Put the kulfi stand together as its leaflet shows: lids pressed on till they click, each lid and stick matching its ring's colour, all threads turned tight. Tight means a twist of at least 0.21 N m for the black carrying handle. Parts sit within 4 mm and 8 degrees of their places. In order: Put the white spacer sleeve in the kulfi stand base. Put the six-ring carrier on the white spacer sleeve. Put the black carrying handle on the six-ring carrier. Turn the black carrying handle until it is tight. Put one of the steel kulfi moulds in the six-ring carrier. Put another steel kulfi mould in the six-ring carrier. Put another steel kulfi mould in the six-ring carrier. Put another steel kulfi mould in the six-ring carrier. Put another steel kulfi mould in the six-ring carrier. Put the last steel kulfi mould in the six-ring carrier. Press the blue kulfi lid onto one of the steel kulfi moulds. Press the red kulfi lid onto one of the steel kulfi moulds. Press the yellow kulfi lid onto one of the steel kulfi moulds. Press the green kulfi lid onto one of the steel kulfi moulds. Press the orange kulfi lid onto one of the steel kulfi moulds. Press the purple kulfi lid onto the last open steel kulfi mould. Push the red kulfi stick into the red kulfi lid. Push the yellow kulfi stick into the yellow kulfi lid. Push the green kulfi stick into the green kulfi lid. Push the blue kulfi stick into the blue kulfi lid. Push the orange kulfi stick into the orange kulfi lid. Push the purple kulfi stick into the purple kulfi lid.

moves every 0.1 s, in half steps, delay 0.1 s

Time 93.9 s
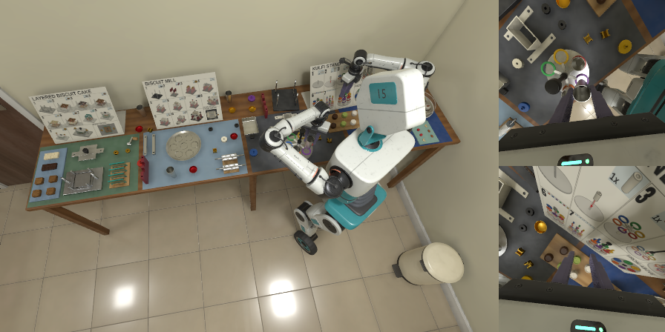C563 R639806524500600500576500565038e709738497 L580807441500600500592500461041e521729395

L497548499
L500552500
L500552500
L500548500
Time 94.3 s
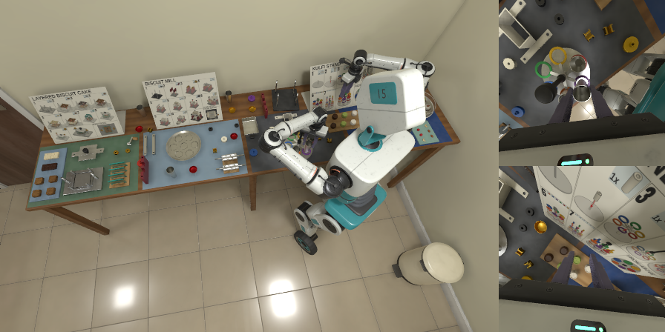C563 R639806524500600500576500565038e709738497 L579816440500600500592500461041e520733397

L500542500
L500530500
L500518500
L500508500
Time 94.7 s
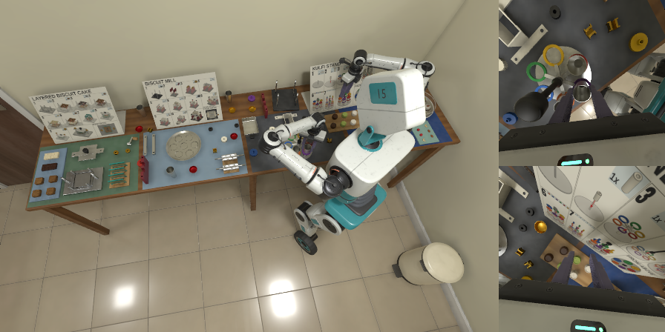C563 R639806524500600500576500565038e709738497 L579826441500600500592500461041e520739399

hold
hold
R488492500 L500502500500500500512
R478482502 L500500500
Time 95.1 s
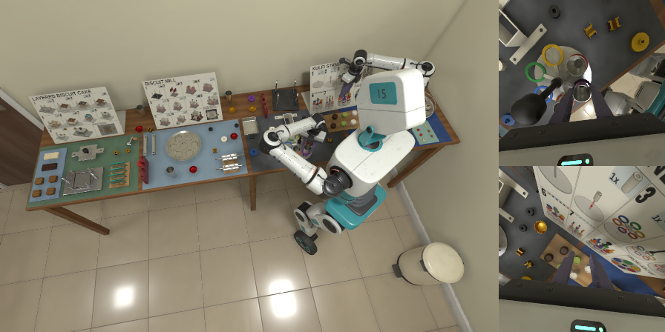C563 R639806524500600500576500565038e709738497 L579826441500600500592500461041e520739399

R460468504 L500488500
R444456504 L497470499
R429444504 L487448494500498500500e493466478
R418436504 L472436485500494500500
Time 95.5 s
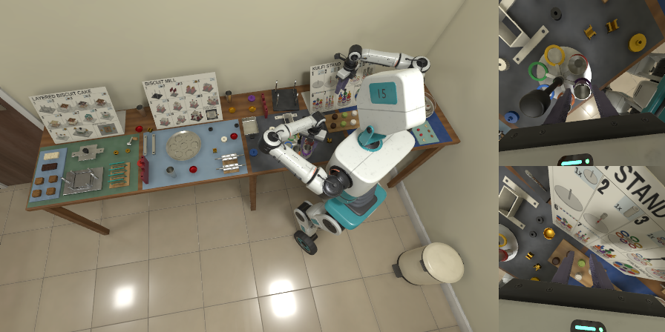C563 R629798525500600500576500565038e702733499 L579821440500600500592500462053e520737398

R422440504 L438452465500488500500
R437450504 L404478449500482500500
R455464504 L390490441500480500500
R472478501 L390492441498480501500
